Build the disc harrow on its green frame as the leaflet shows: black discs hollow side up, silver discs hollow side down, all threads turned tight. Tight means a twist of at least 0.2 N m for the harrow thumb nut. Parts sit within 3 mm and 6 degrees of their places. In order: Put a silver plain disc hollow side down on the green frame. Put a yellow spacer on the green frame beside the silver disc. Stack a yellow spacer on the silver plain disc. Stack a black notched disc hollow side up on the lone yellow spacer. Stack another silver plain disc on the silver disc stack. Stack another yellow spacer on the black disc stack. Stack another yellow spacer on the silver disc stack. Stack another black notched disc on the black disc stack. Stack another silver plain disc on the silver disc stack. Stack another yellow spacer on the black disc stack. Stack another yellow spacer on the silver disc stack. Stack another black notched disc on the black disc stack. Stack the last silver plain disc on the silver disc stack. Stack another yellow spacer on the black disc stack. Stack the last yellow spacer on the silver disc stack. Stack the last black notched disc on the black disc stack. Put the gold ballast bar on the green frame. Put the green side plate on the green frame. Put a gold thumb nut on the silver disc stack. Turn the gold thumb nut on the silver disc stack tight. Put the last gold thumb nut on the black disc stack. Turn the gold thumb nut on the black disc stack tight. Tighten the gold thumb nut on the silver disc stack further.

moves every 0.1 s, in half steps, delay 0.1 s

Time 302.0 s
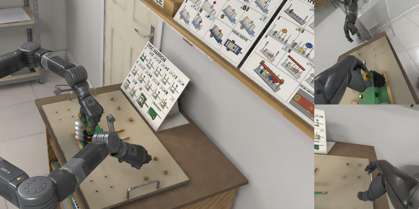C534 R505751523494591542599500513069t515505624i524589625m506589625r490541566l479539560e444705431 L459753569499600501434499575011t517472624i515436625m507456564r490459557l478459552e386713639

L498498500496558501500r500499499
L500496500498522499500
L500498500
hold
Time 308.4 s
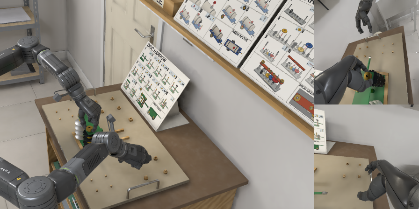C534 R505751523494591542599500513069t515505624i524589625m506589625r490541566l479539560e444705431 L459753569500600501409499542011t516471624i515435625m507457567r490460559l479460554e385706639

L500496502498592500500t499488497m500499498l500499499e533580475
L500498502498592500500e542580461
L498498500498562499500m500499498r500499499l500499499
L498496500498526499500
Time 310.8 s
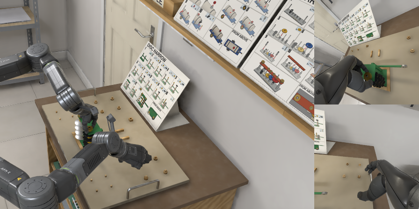C534 R505751523494591542599500513069t515505624i524589625m506589625r490541566l479539560e444705431 L459753570500600499453500412014t515474625i515434626m507456574r490460566l479461559e402699613

L497498503500528500500t501490498i502511497m500500497r500500497l501500497e487474514
L497498503500580500500t501489497i502512496e463462552
L494496501500606500500t500491498i501509498m500500497r500500497l501499497e458496578
L494496501500612500500t499489497i501509497m500500497r500500497
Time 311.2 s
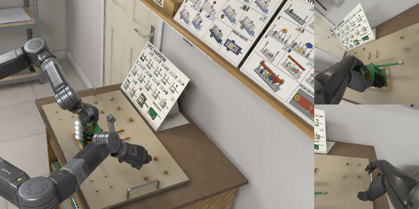C534 R505750523494591542599500513069t515505624i524589625m506589625r490541566l479539560e445705431 L459753569500600500434500425011t517472624i516436625m507456571r490460564l479461557e400694614

L497498503500612500500t499488497i501510497m500500497r500500497l500500498
L499498502500614500500m500500497r500500497l500500498e447530579
L499496502500606498500m500500497r500500497l500500498
L499496504498598499500t498488497m500500497l500499498
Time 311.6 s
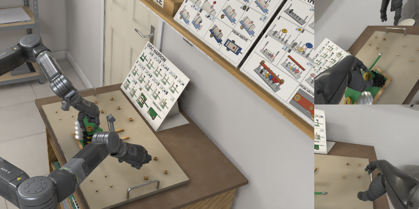C534 R505751523494591542599500513069t515505624i524589625m506589625r490541566l479539560e444705431 L459753569499600501400499498011t517471624i516436625m507456568r490460560l479460554e390699632

L499498504498592499500m500500497r500499498l500499498
L499498504500588498500
L501498504500586498500m500499498r500499498l500499499
L501496504498590499500e520562489
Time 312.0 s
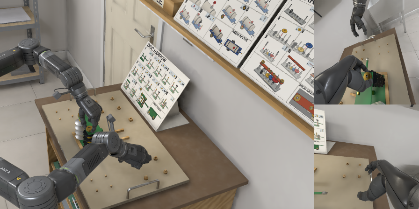C534 R505751523494591542599500513069t515505624i524589625m506589625r490541566l479539560e444705431 L458753569499600501416499554010t517471624i516436625m507456564r490459558l479459552e385707640

L501498504498594499500e536580471
L500498502498582499500t499493498i501506498
Lt500499500i500501500
L500498500500496500500t500501500i500499500r500500501
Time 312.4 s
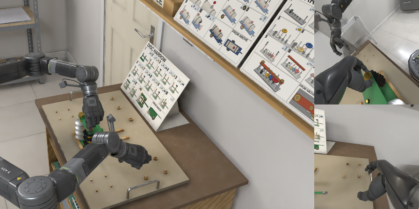C534 R505751524494591542599500513069t515505624i524589625m506589625r490541566l479539560e444705431 L459753570500600500469500595012t518472624i516436625m507455563r490459557l478458551e390720635

L498500500500450500500t499501500i500498500
L499498502500420500500t498501500i500498500
L499496502500412498500t499502500i500497500
L498498500500410498500
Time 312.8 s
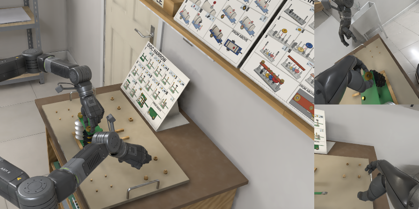C534 R505751523494591542599500513069t515505624i524589625m506589625r490541566l479539560e444705431 L459753570500600501434499575015t517474625i516433625m507455563r491459558l478458551e387718638

L496498499498408500500e501478498
L496498499498406500500t500501500m500501503r500500502l500501501
L500496498500402500500t499501500i500499500m500501506r500500503l500502503
L500496498500396500500t498501500i499499500m500502507r500501503l501503504
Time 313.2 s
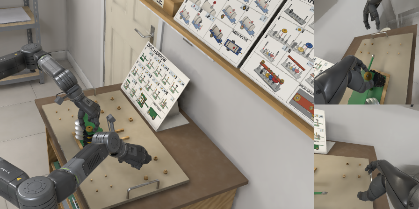C534 R505751523494591542599500513069t515505624i524589625m506589625r490541566l479539560e444705431 L459753570500600500401500515018t517476625i516431625m507456565r491459559l478459552e387712638

L498498500500392500500i499499500m499500506l501501505e552472434
L496498501500390500500i499499500m499500505r499500502
L498498500502388501500t500496500i500502500r499500505l500500504e552464411
L496500499500388502500t500494500i500504500e545440398
